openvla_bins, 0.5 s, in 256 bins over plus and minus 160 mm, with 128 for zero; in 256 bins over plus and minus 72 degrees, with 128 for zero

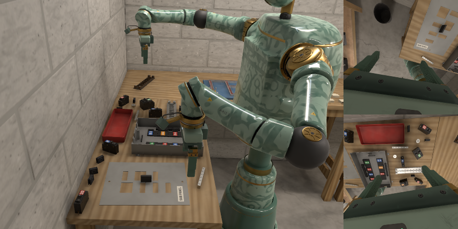R -141 -293 1494, -5 88 47, -17 -47 87, 110. L 49 131 846, -4 88 47, -7 -47 88, 110. Base. Camera 1661, 4 -88 -47

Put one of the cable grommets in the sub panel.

128 128 128 128 128 128 255 128 128 128 128 128 128 255 154 115 121
